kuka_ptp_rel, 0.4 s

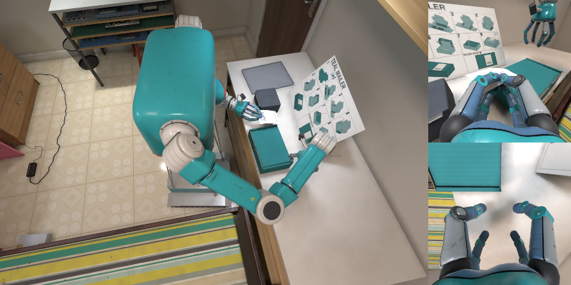R joints 52 35 -43 89 61 -103 82, 494 -203 135, 0 1 -100, 84 -54 -1, 62, tips 0 -38 123, 38 0 123, 0 38 123, -38 0 123. L joints -8 26 -54 122 117 31 26, 344 59 125, 89 -46 -8, -27 -65 72, 0, tips 0 6 123, 7 0 124, 0 -7 123, -7 0 123. Torso joints 495. Base. Camera 135 -542 1014, -1 46 -89, 100 0 -1

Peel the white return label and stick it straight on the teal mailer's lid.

R: PTP_REL {A1 0.04, A2 -0.05, A3 -0.02, A4 -0.07, A5 -0.01, A6 0.00, A7 0.00}
R: GRIP(62.9)
L: PTP_REL {A1 3.92, A2 -14.99, A3 -4.95, A4 -10.99, A5 -3.27, A6 4.36, A7 -3.28}
L: SET_middle({middle_x 1.0, middle_y -0.2, middle_z 0.5})
